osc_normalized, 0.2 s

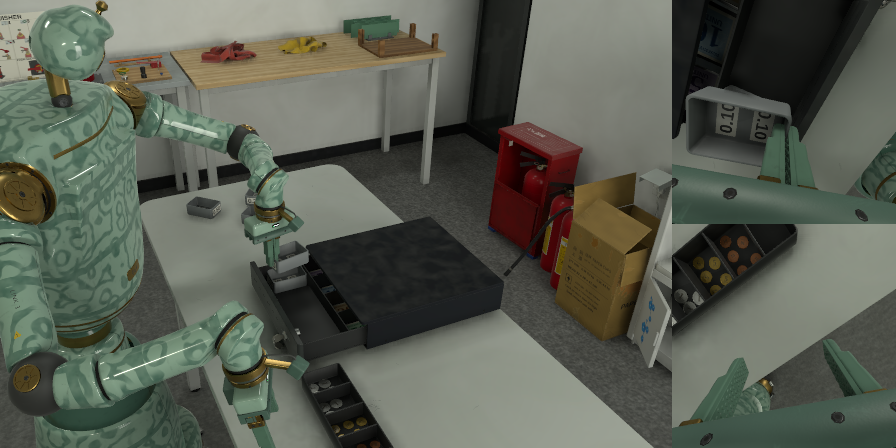R 539 -382 887, 21 3 -98, 16 -99 0, 80. L 439 122 873, -1 1 -100, -74 -67 0, 2. Base. Camera 734 -1100 1713, -10 85 -51, 99 12 0

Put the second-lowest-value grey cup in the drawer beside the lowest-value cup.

[0.000, 0.000, 0.000, 0.000, 0.000, 0.000, -0.45, 0.085, -0.118, -0.039, 0.009, 0.011, -0.206, 1.00, 0.000, 0.000, 0.000]
